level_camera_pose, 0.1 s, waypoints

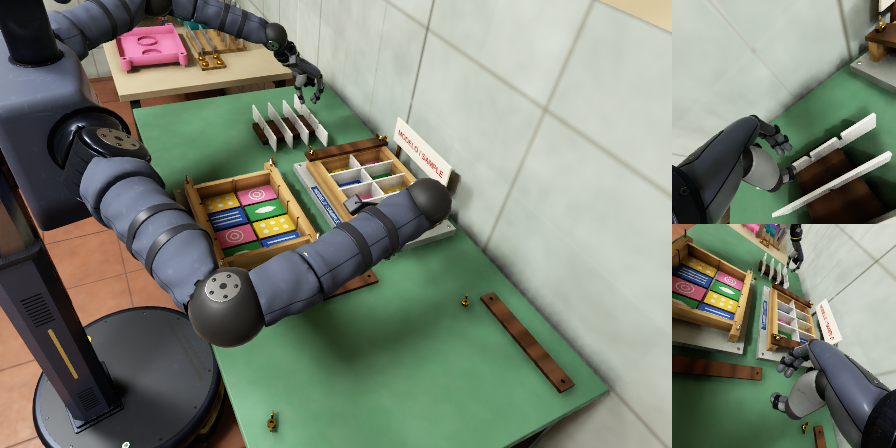R 149 628 623, 0 100 0, -3 0 100, 30, tips 15 24 124, 24 69 125, 6 69 125, -10 40 66, -21 39 60. L -22 717 1315, 0 100 0, -90 0 -43, 20, tips 15 -29 124, 23 -64 125, 6 -64 125, -10 -40 66, -22 -39 59. Base. Camera 801, 6 68 73, 100 -9 0
R537657406500600500497500600030t500500500i500500500m500500500r500500500l500500500 L494679579500600500410500457020t500500500i500500500m500500500r500500500l500500500 B500500500

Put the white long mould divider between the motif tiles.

R537657406500600499496501600030l499500499 L494682579500600500410500457020r500500501
